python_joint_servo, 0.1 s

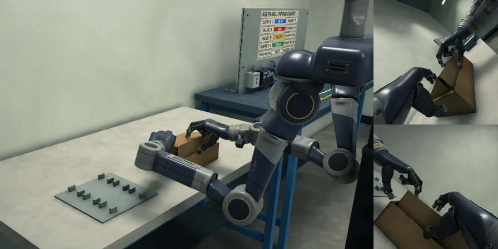R joints -107 37 108 103 42 -25 -78, 518 16 109, 70 25 -67, 63 23 74, 47, tips 15 15 125, 24 77 125, 6 77 125, -10 40 66, -22 39 59. L joints 39 23 -27 79 87 -76 -87, 542 141 95, 43 -55 -72, -23 71 -67, 67, tips 15 -6 125, 24 -87 125, 6 -88 125, -10 -40 66, -21 -39 59. Torso joints 542. Base. Camera -277 1097 610, 58 -75 -31, -78 -62 4
right.servo_j([-1.865, 0.648, 1.879, 1.803, 0.730, -0.443, -1.363])
right.gripper.move(0.047)
right.move_thumb(0.015, 0.015, 0.125)
right.move_index(0.024, 0.077, 0.125)
right.move_middle(0.006, 0.077, 0.125)
right.move_ring(-0.010, 0.040, 0.066)
right.move_little(-0.022, 0.039, 0.059)
left.servo_j([0.681, 0.407, -0.467, 1.381, 1.526, -1.321, -1.526])
left.gripper.move(0.067)
left.move_thumb(0.015, -0.006, 0.125)
left.move_index(0.024, -0.087, 0.125)
left.move_middle(0.006, -0.088, 0.125)
left.move_ring(-0.010, -0.040, 0.066)
left.move_little(-0.021, -0.039, 0.059)
torso.move(0.542)
base.move(0.000, 0.000, 0.000)

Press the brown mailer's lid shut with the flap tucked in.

right.servo_j([-1.860, 0.650, 1.880, 1.805, 0.740, -0.448, -1.374])
right.gripper.move(0.032)
right.move_thumb(0.014, 0.022, 0.124)
right.move_little(-0.021, 0.039, 0.059)
left.servo_j([0.682, 0.404, -0.467, 1.380, 1.522, -1.324, -1.532])
left.gripper.move(0.063)
left.move_index(0.024, -0.080, 0.125)
